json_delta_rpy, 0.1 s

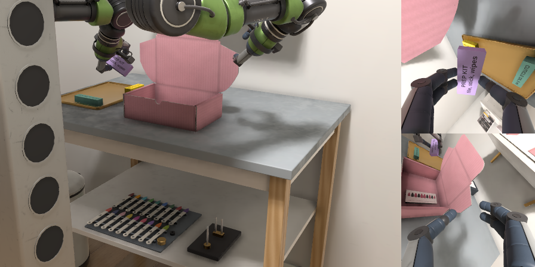R 493 -203 976, 64 69 -35, 66 -26 70, 41, tips 0 -30 145, 12 29 147, -12 29 147. L 507 223 895, 75 42 -51, -65 33 -68, 35, tips 0 26 145, 12 -26 147, -12 -26 146. Base. Camera -609 -677 1170, 83 45 -34, 48 -88 2

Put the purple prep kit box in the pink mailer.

{"left": {"position": {"x": -3.3, "y": -10.5, "z": 0.2}, "rotation": {"roll": 4.4, "pitch": 4.8, "yaw": -4.9}, "grip": 0.16}}
